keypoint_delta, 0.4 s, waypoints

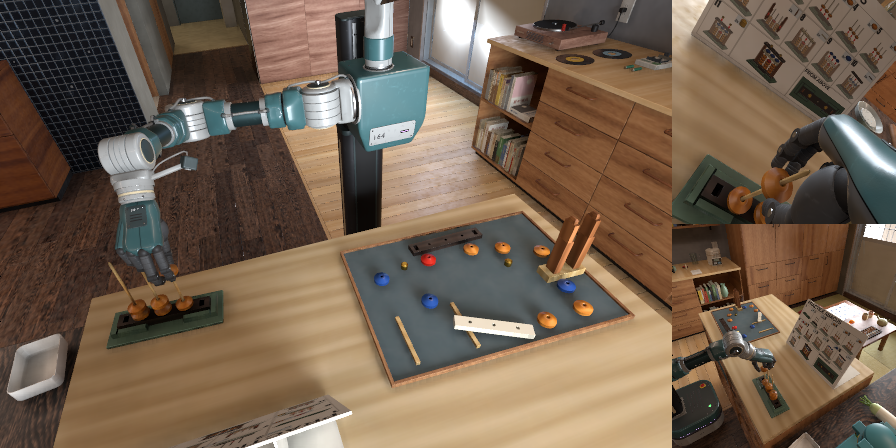R -353 505 496, 1 100 -2, 23 -2 -97, 27, tips 16 25 124, 24 67 125, 6 67 125, -10 42 60, -21 40 54. Base. Camera 1444, -4 64 77, 100 6 0

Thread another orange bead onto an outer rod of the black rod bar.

R500490500499499504501499495t500499500i500502500m500502500r500500500l500501499 B500500500
